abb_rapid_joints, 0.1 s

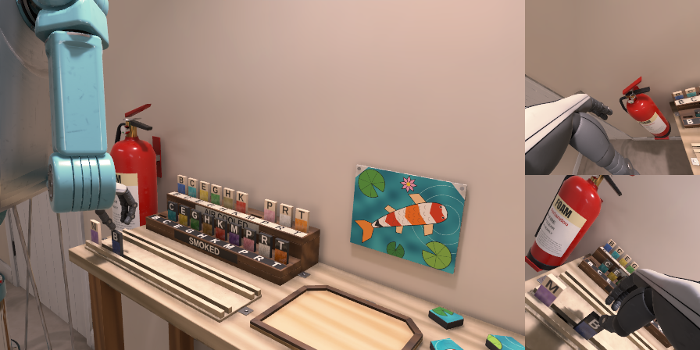R joints -23 12 -35 115 -53 -75 79, 272 -187 96, 17 -12 -98, 80 -56 21, 19, tips 15 30 124, 21 64 125, 4 64 125. L joints 120 9 -107 111 76 -76 105, 409 -20 442, 0 0 -100, -100 0 0, 96, tips 15 12 123, 21 -106 124, 4 -106 125. Torso joints 539. Base. Camera -699 -619 489, 96 8 -26, 9 -100 3
T_ROB_R: MoveAbsJ [-23.1,11.9,-35.3,114.9,-52.6,-75.4,78.9], vmax, fine, tool0;
T_ROB_R: g_MoveTo 19.3;
T_ROB_R: Set_thumb [15.2,29.9,124.2];
T_ROB_R: Set_index [21.4,64.3,125.1];
T_ROB_R: Set_middle [4.2,64.1,125.3];
T_ROB_L: MoveAbsJ [120.1,9.2,-107.2,111.1,75.9,-75.8,104.8], vmax, fine, tool0;
T_ROB_L: g_MoveTo 96.0;
T_ROB_L: Set_thumb [15.2,12.0,123.1];
T_ROB_L: Set_index [21.2,-105.7,124.2];
T_ROB_L: Set_middle [4.1,-106.2,125.3];
Set_torso [539.2];
Set_base [0.0,0.0,0.0];

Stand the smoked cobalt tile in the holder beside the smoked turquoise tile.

T_ROB_R: MoveAbsJ [-23.6,11.4,-35.8,114.2,-53.4,-75.2,79.7], vmax, fine, tool0;
T_ROB_R: g_MoveTo 19.6;
T_ROB_R: Set_thumb [14.5,29.7,124.2];
T_ROB_R: Set_index [21.4,63.5,125.0];
T_ROB_R: Set_middle [4.2,64.2,125.3];
T_ROB_L: MoveAbsJ [120.1,9.1,-107.2,111.0,75.8,-75.8,104.8], vmax, fine, tool0;
Set_base [0.0,0.1,0.0];
